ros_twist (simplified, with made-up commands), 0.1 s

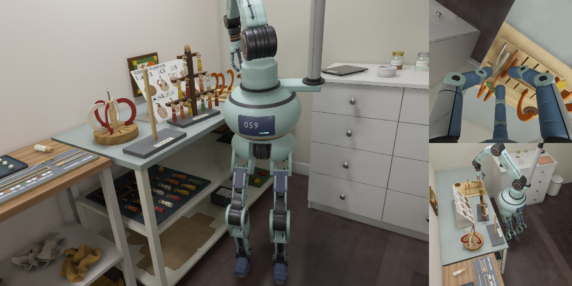R -501 -173 952, -4 16 -99, -29 -95 -14, 30, tips 0 -23 147, 20 11 146, -20 11 146. Base. Camera 1241 202 1283, -87 -28 -40, -28 96 -7

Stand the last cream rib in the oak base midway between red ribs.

twist: {linear: {x: 0.007, y: 0.021, z: -0.061}, angular: {x: 0.00, y: 0.00, z: 0.00}}
gripper: {position: 0.030}
thumb: {thumb_x: 0.000, thumb_y: 0.000, thumb_z: 0.000}
index: {index_x: 0.000, index_y: 0.000, index_z: 0.000}
middle: {middle_x: 0.000, middle_y: 0.000, middle_z: 0.000}
cmd_vel: {linear: {x: 0.000, y: 0.000}, angular: {z: 0.00}}
